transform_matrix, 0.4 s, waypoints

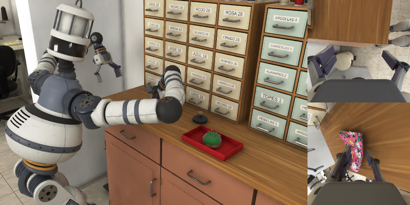R 424 -161 907, 19 58 -79, -26 -75 -61, 40. L 410 196 931, 4 -42 -91, -100 -9 0, 120. Camera -454 -1087 1462, 62 67 -40, 73 -68 0
right matrix: 0.946 -0.260 0.192 0.424 -0.323 -0.747 0.581 -0.161 -0.008 -0.612 -0.791 0.907; gripper: 0.040
left matrix: 0.079 -0.996 0.038 0.410 -0.903 -0.087 -0.420 0.196 0.422 -0.001 -0.907 0.931; gripper: 0.120

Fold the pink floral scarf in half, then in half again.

right matrix: 0.915 -0.380 0.131 0.413 -0.402 -0.860 0.315 -0.132 -0.007 -0.341 -0.940 0.890; gripper: 0.037
left matrix: 0.078 -0.996 0.038 0.410 -0.903 -0.087 -0.421 0.196 0.423 -0.001 -0.906 0.931
